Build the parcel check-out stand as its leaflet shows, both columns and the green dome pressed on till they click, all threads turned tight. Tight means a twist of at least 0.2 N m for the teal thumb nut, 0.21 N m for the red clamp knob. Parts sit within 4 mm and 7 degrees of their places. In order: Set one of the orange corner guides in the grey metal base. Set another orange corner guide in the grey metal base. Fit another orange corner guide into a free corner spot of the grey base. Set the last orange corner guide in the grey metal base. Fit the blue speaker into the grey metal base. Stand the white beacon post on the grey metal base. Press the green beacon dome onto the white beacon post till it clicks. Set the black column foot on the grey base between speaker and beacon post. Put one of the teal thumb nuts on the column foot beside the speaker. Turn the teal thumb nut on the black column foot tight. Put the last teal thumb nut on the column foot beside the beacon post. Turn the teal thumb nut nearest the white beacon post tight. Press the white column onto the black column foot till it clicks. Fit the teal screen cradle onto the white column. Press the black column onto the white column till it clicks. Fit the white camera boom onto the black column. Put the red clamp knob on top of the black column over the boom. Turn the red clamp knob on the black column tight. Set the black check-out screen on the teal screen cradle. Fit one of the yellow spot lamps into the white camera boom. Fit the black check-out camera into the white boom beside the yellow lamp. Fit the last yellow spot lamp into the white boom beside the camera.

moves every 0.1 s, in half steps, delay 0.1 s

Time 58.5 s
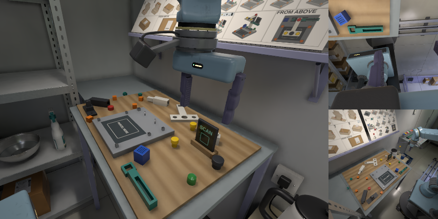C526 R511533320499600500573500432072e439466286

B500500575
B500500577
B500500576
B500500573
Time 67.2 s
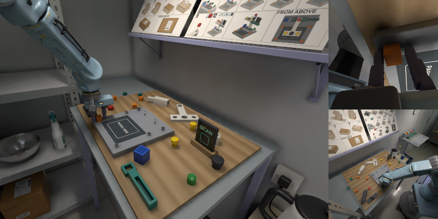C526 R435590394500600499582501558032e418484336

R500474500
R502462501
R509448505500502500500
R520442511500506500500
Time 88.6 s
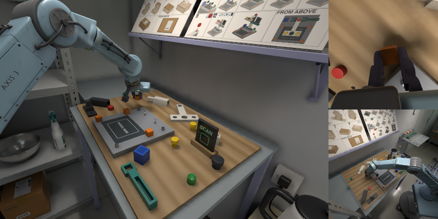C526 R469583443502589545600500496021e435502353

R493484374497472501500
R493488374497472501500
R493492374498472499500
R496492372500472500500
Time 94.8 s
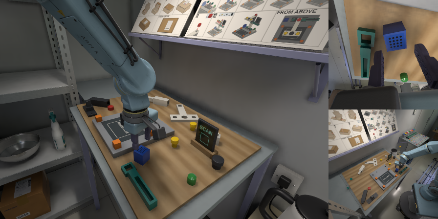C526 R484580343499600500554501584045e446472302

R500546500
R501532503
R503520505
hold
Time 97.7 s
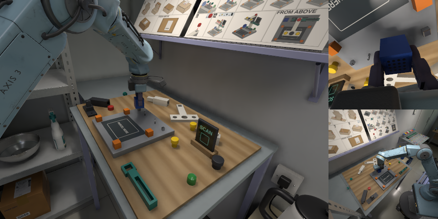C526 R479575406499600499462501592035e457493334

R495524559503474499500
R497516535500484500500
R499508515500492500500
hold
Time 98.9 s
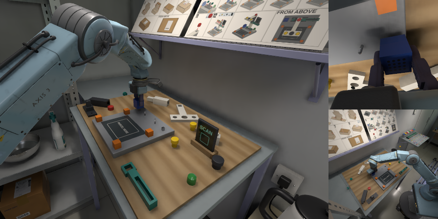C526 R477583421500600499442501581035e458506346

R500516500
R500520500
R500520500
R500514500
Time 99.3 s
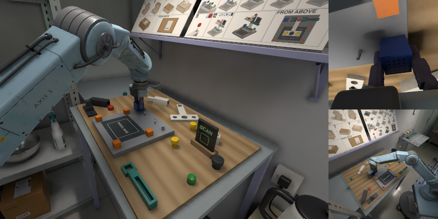C526 R478586421500600499442501581035e459507347

hold
hold
R500500500
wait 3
R500500500500500500510
hold
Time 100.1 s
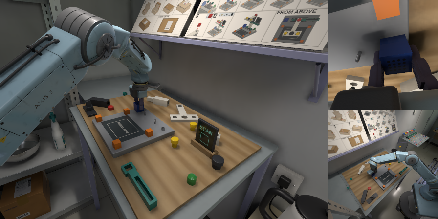C526 R478588421500600499442501582035e459508347

hold
hold
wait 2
R503502497
R504500493
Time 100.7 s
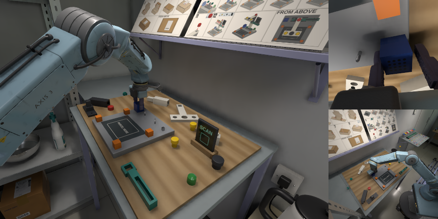C526 R478588420500600499442501582045e459507347

R504494495
R503484499
R500470500
R500456500
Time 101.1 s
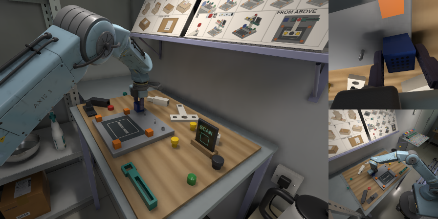C526 R478587420500600499442501581045e459507346

R500446500
R502442501500500500490
R506442496500504500500
R516450489500506500500
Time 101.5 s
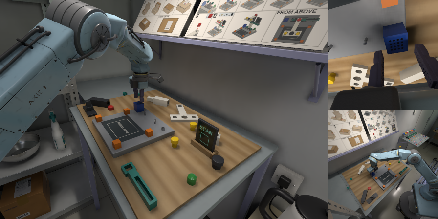C526 R478575420500600499442500582043e457503344

R538468475500514500500
R557486460500524500500
R581504446500532500500
R591516439500536500500
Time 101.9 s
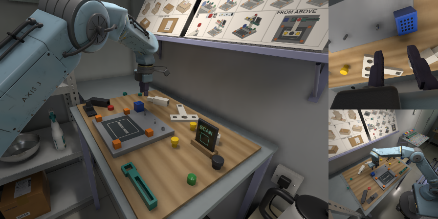C526 R486568414500600499451500587035e459499339

R600522432500540500500
R603524431500540500500
R600524434500540500500
R600526432500540500500
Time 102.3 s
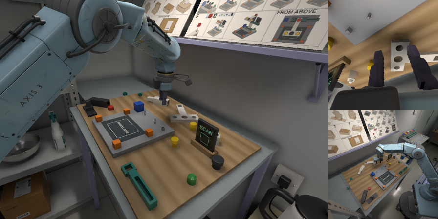C526 R504571402500600500474500597035e468499332

R603524431500540500500
R603522431500540500500
R600524434500540500500
R598522433500538500500
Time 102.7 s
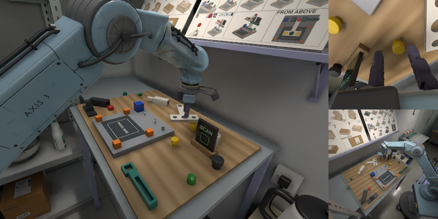C526 R528577385499600500508500600035e477503326

R589520441500534500500
R576518447498530499500
R554512463498522499500
R532508479500512500500
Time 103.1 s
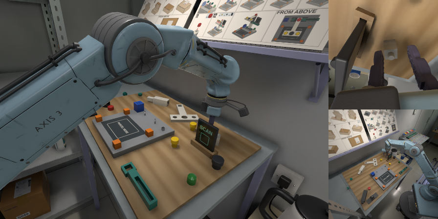C526 R548581372499600500534501594035e487510322

R516504490501506498500
hold
R497498501500500500500
hold
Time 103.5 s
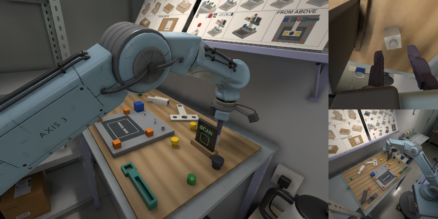C526 R552583369499600500540501592035e489512321

R500500500
R500504500
R501522503
R501540504
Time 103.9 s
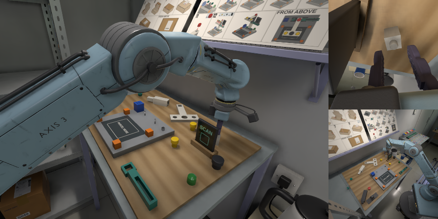C526 R552583369499600500540501592035e489512321

R499544504
R499536502
R501526503
R501516503
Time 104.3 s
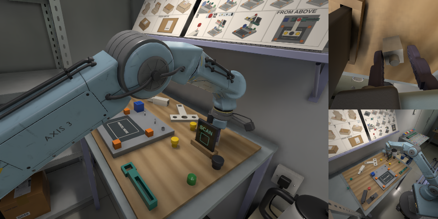C526 R552592370499600500540501592035e490516322

R501506503
hold
hold
R500500500500498500465
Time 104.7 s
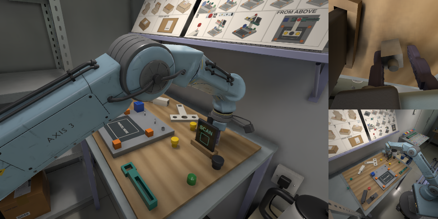C526 R552593370499600500540501592035e491517323

hold
R500500500500500500500
hold
hold
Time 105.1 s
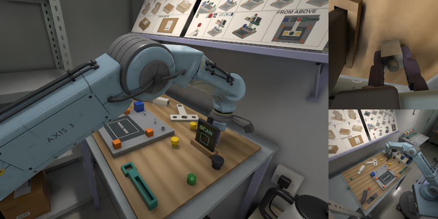C526 R552593370499600500540501592026e491517323

hold
hold
hold
R500494500
R500486500
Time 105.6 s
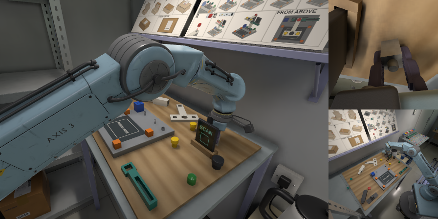C526 R552593370499600500540501592025e491517323

R500474500
R499462502
R490456511500504500500
R478456522500508500500
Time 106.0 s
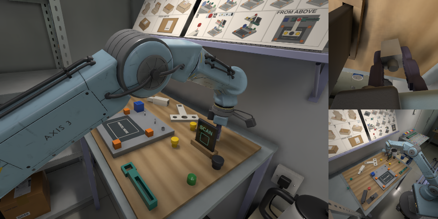C526 R552588370499600500539501592025e490515322

R460468539500514500500
R444476549500520500500
R426478545500524500500
R415476529500528500500
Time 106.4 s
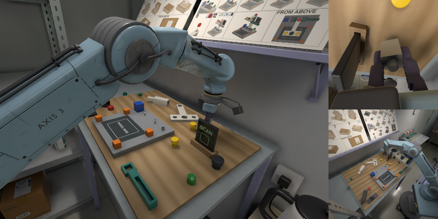C526 R542580379499600500551501586025e484510326

R408470504500528500500
R403470487500528500500
R401484487500528500500
R403504494499528502500
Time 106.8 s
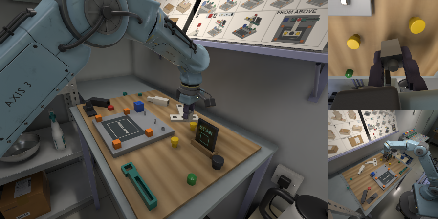C526 R525575380500600500566500575025e471496325

R413522503499526502500
R425530509500522500500
R446528510498514499500
R468518506498508499500
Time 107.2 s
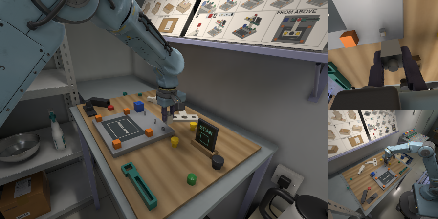C526 R504579381500600500580500560025e460488325

R486506504500504500500
hold
hold
hold
R500510500
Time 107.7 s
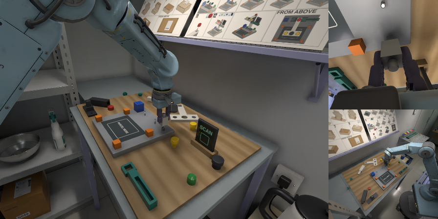C526 R501580381500600499581501558025e458488326

R501516498
R502516501
R502512501502500501500
R500514500
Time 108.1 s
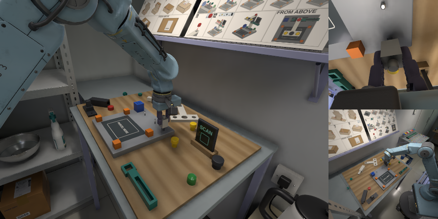C526 R501583381500600499581501558025e459489326

R501518498
R500522500
R498522499
hold
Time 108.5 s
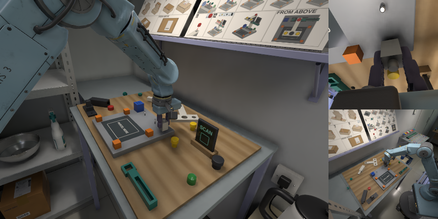C526 R502586381499600500581501558025e460490327

R500506500
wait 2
R500504500
R500502500
R500500500
R500500500500500500510
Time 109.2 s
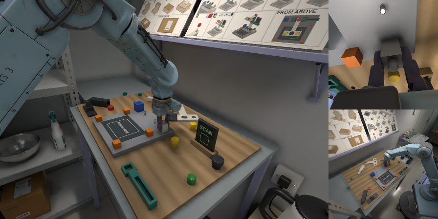C526 R501587381499600500581500558025e460490327

hold
R500500500
hold
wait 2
R497500497
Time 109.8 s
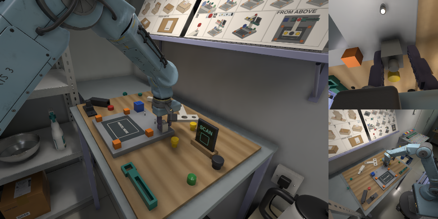C526 R501588381499600500581500558035e460490327

R493500496
R495494496
R498486499
R500474500
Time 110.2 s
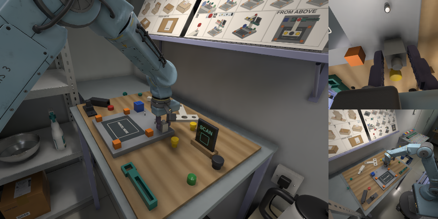C526 R501587381500600500581500558035e460489327

R501462498
R502454494
R504452489500502500500
R512464470500504500500
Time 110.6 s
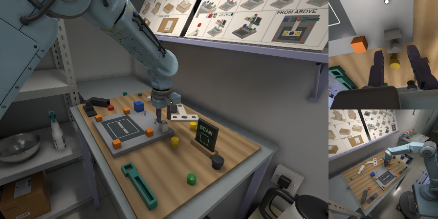C526 R501578380500600500582500558035e458487324

R520478446500508500500
R530498421500512500500
R536512404500514500500
R541520395500514500500
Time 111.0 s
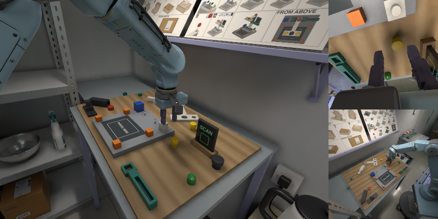C526 R506575367500600500585500552035e457482317

R539522393500514500500
R539522393500516500500
R539522395497514501500
R536520404497512501500
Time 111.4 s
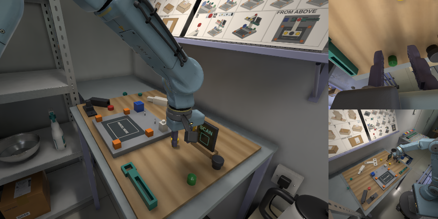C526 R514580343500600500591500542035e460479307

R531516420500512500500
R521510444501508498500
R511506466500504500500
R507502485
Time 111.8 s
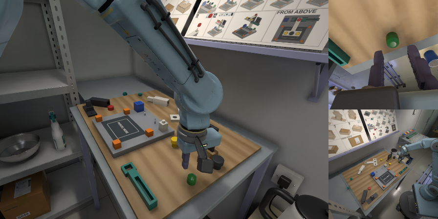C526 R519583328499600500593500536035e463479301

hold
hold
hold
R502526501
R502548501
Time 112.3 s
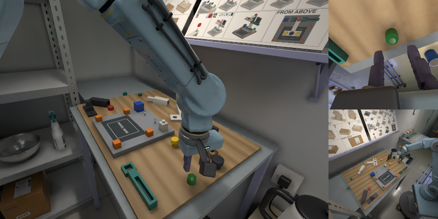C526 R520583327499600500594501535035e464479300

R501554503
R499544502
R502532501500502500500
R504518501
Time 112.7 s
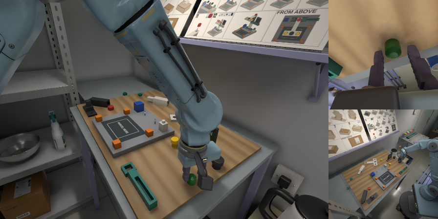C526 R520593327499600500594501535035e469483302

R502508501
hold
hold
R500500500498500499465
